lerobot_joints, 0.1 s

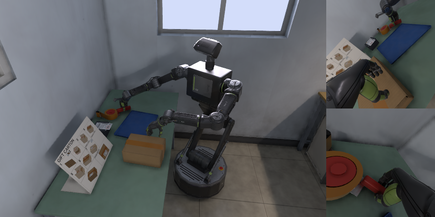R joints 8 56 -3 77 19 -94 100, 353 -650 32, 1 0 -100, -34 -94 0, 23, tips 15 28 124, 21 65 125, 4 69 125, -13 62 122, -27 65 110. L joints 76 13 -84 77 85 -54 -16, 509 -90 154, 1 0 -100, -25 97 -1, 50, tips 15 -14 124, 21 -79 126, 4 -79 125, -12 -80 122, -27 -82 110. Torso joints 427. Base. Camera 1338 748 1177, -61 -56 -57, -67 74 -1
{"right_j1.pos": 7.6, "right_j2.pos": 55.8, "right_j3.pos": -2.8, "right_j4.pos": 77.1, "right_j5.pos": 19.1, "right_j6.pos": -94.0, "right_j7.pos": 100.2, "right_grip.pos": 24, "right_thumb_x.pos": 15.4, "right_thumb_y.pos": 28.4, "right_thumb_z.pos": 124.4, "right_index_x.pos": 21.3, "right_index_y.pos": 64.8, "right_index_z.pos": 125.0, "right_middle_x.pos": 3.6, "right_middle_y.pos": 68.5, "right_middle_z.pos": 125.4, "right_ring_x.pos": -12.7, "right_ring_y.pos": 62.2, "right_ring_z.pos": 121.8, "right_little_x.pos": -27.1, "right_little_y.pos": 65.3, "right_little_z.pos": 109.5, "left_j1.pos": 76.5, "left_j2.pos": 13.0, "left_j3.pos": -83.8, "left_j4.pos": 77.0, "left_j5.pos": 85.5, "left_j6.pos": -53.5, "left_j7.pos": -15.6, "left_grip.pos": 52, "left_thumb_x.pos": 15.3, "left_thumb_y.pos": -14.1, "left_thumb_z.pos": 124.2, "left_index_x.pos": 21.5, "left_index_y.pos": -79.3, "left_index_z.pos": 125.5, "left_middle_x.pos": 3.9, "left_middle_y.pos": -79.3, "left_middle_z.pos": 125.2, "left_ring_x.pos": -12.3, "left_ring_y.pos": -80.2, "left_ring_z.pos": 121.8, "left_little_x.pos": -27.5, "left_little_y.pos": -81.7, "left_little_z.pos": 109.6, "t1.pos": 427.1, "forward.pos": 0.0, "left.pos": 0.0, "turn_left.pos": 0.0}

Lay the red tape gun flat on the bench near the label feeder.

{"right_j1.pos": 7.6, "right_j2.pos": 55.8, "right_j3.pos": -2.8, "right_j4.pos": 77.1, "right_j5.pos": 19.1, "right_j6.pos": -94.0, "right_j7.pos": 100.2, "right_grip.pos": 24, "right_thumb_x.pos": 15.3, "right_thumb_y.pos": 27.1, "right_thumb_z.pos": 124.2, "right_index_x.pos": 21.3, "right_index_y.pos": 60.8, "right_index_z.pos": 125.0, "right_middle_x.pos": 3.6, "right_middle_y.pos": 68.6, "right_middle_z.pos": 125.4, "right_ring_x.pos": -12.4, "right_ring_y.pos": 63.5, "right_ring_z.pos": 121.7, "right_little_x.pos": -27.1, "right_little_y.pos": 59.3, "right_little_z.pos": 109.5, "left_j1.pos": 76.5, "left_j2.pos": 13.0, "left_j3.pos": -83.8, "left_j4.pos": 77.0, "left_j5.pos": 85.5, "left_j6.pos": -53.5, "left_j7.pos": -15.6, "left_grip.pos": 53, "left_thumb_x.pos": 15.4, "left_thumb_y.pos": -13.9, "left_thumb_z.pos": 124.2, "left_index_x.pos": 21.5, "left_index_y.pos": -79.1, "left_index_z.pos": 125.5, "left_middle_x.pos": 3.8, "left_middle_y.pos": -79.3, "left_middle_z.pos": 125.8, "left_ring_x.pos": -12.1, "left_ring_y.pos": -79.7, "left_ring_z.pos": 121.8, "left_little_x.pos": -27.6, "left_little_y.pos": -81.7, "left_little_z.pos": 109.6, "t1.pos": 427.1, "forward.pos": 0.0, "left.pos": -0.1, "turn_left.pos": 0.0}
